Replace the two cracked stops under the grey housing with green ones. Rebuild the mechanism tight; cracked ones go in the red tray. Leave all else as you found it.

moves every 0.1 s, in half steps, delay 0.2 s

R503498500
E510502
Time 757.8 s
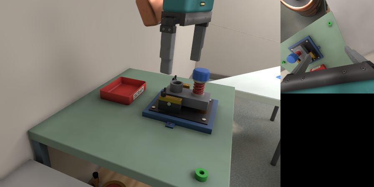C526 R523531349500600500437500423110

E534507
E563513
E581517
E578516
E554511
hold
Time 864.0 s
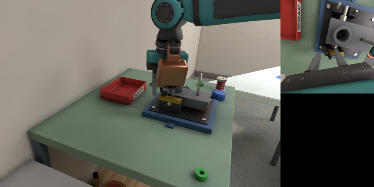C526 R521566389500600500598500482044

R502496499500644500500
R503496501500644500500
R503498500500644500500
R503498499500644500500
R503498499502644501500
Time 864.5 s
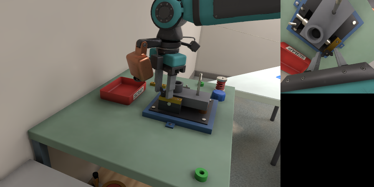C526 R521566389500600500543500410044

R502498498502644500500
R502498500502644500500
R502498499500642500500
R502496499500642500500
R502496499501644502500
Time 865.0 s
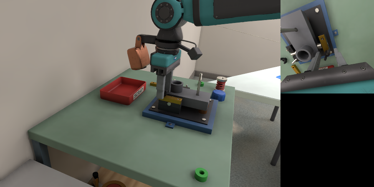C526 R521566389500600500443500418044

R501496498502644501500
R502498501500644500500
R502498500500644500500
R502498500500644500500
R502498500500644500500
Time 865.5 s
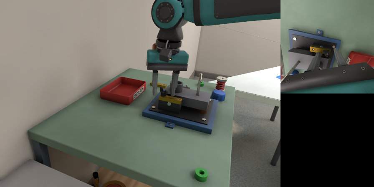C526 R521566389500600500400500507044

R502496499500644500500
R502498499500644500500
R501496499500644500500
R503498499500642500500
R502496501500636500500
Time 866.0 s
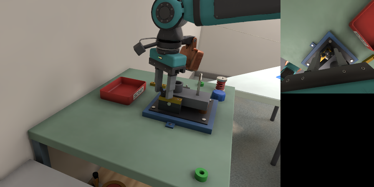C526 R521566389500600500457500590044

R502498500498596500500
R502498500498552500500
hold
R502498499500504500463
hold
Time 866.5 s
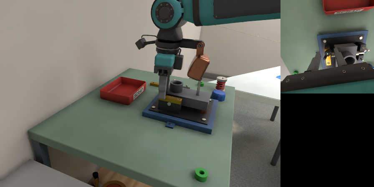C526 R521566389500600500529500596044

hold
hold
hold
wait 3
R502496499500452500500
R502496499500406500500
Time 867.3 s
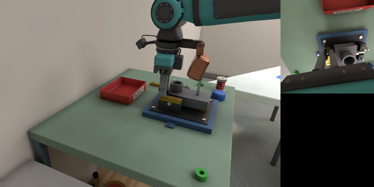C526 R521566389500600500530500596015

R502496499500368500500
R502496498500358500500
R502496498500356500500
R503496499500356500500
R501496498500356500500
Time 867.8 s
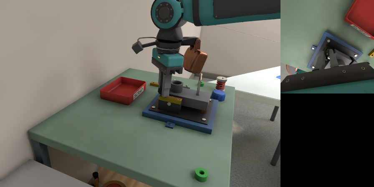C526 R521566389500600500459500591015

R501496499500356500500
R502496499500356500500
R502496499500356500500
R502496500500356500500
R502496498500356500500
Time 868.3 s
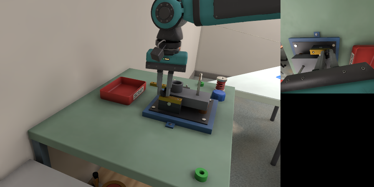C526 R521566389500600500400500499015

R502496498500356500500
R501496498500356500500
R501496498500356500500
R501496499500356500500
R502496499500356500500
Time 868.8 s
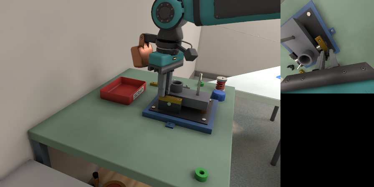C526 R521566389500600500442500419015

R502496499500356500500
R502496498500356500500
R500496498500356500500
R501496498500356500500
R501496498500356500500
